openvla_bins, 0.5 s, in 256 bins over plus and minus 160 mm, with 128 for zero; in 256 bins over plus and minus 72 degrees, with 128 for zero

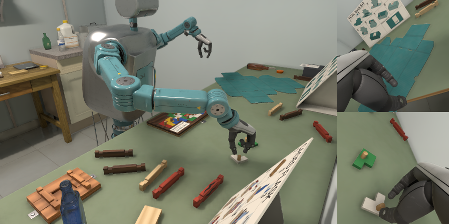R 249 133 815, 2 90 43, 98 -10 15, 12, tips 15 28 125, 15 66 126, 7 44 74. L 234 -362 1512, 3 90 43, -95 -12 30, 12, tips 15 -27 125, 15 -66 126, 6 -44 74. Base. Camera 1310, -3 -90 -43

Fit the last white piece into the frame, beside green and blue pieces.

128 141 134 128 128 128 0 129 134 127 129 120 127 128 128 126 128 128 128 128 128 128 34 128 128 128 128 128 128 128 128 128 128 128 128
